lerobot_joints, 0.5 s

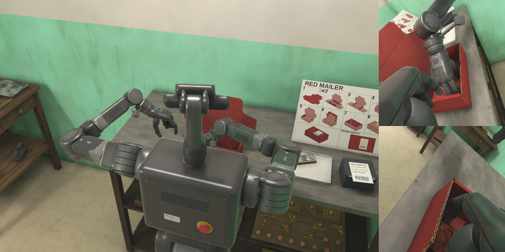R joints 71 6 -85 72 86 -53 -28, 455 135 860, 0 -1 -100, 3 100 -1, 52, tips 16 12 125, 24 79 125, 7 79 125, -10 43 56, -22 42 51. L joints 44 67 -35 102 112 -72 -46, 418 276 995, -2 -19 -98, -34 92 -18, 36, tips 15 -11 125, 15 -82 125, 6 -43 74, -10 -40 66, -21 -39 59. Torso joints 317. Base. Camera -693 -244 1944, 75 28 -60, 33 -94 -3
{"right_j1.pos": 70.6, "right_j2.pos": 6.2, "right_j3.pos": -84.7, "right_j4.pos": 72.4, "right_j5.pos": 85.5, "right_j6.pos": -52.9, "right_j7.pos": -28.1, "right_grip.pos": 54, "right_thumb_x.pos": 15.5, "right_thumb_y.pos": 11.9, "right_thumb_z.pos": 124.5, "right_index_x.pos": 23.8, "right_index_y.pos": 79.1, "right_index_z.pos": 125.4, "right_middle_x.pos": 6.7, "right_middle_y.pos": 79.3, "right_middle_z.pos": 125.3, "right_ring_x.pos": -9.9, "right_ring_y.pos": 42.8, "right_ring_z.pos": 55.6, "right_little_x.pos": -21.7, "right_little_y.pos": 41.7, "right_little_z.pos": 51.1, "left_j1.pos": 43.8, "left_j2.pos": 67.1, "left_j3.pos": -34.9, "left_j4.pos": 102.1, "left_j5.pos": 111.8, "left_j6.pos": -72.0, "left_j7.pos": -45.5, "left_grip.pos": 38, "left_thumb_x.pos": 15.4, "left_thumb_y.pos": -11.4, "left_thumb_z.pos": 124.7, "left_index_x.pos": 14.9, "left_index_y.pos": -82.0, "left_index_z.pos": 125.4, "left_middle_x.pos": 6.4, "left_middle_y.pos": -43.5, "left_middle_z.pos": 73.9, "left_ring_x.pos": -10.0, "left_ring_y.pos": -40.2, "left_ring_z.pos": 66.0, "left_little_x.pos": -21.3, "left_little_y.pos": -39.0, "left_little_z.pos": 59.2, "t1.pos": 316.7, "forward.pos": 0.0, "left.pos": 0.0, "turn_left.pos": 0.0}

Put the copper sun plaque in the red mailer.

{"right_j1.pos": 70.0, "right_j2.pos": 6.3, "right_j3.pos": -84.7, "right_j4.pos": 72.1, "right_j5.pos": 85.5, "right_j6.pos": -52.4, "right_j7.pos": -28.7, "right_grip.pos": 41, "right_thumb_x.pos": 15.6, "right_thumb_y.pos": 10.7, "right_thumb_z.pos": 124.5, "right_index_x.pos": 23.9, "right_index_y.pos": 80.0, "right_index_z.pos": 125.4, "right_middle_x.pos": 6.6, "right_middle_y.pos": 80.1, "right_middle_z.pos": 125.2, "right_ring_x.pos": -10.0, "right_ring_y.pos": 43.0, "right_ring_z.pos": 55.3, "right_little_x.pos": -21.0, "right_little_y.pos": 40.8, "right_little_z.pos": 51.9, "left_j1.pos": 43.8, "left_j2.pos": 67.0, "left_j3.pos": -34.9, "left_j4.pos": 101.9, "left_j5.pos": 111.8, "left_j6.pos": -72.0, "left_j7.pos": -45.6, "left_grip.pos": 37, "left_thumb_x.pos": 15.4, "left_thumb_y.pos": -11.5, "left_thumb_z.pos": 124.8, "left_index_x.pos": 14.8, "left_index_y.pos": -82.1, "left_index_z.pos": 125.4, "left_middle_x.pos": 6.4, "left_middle_y.pos": -43.8, "left_middle_z.pos": 73.4, "left_ring_x.pos": -10.1, "left_ring_y.pos": -40.4, "left_ring_z.pos": 66.2, "left_little_x.pos": -21.0, "left_little_y.pos": -39.6, "left_little_z.pos": 58.5, "t1.pos": 316.7, "forward.pos": -0.1, "left.pos": 0.1, "turn_left.pos": 0.0}
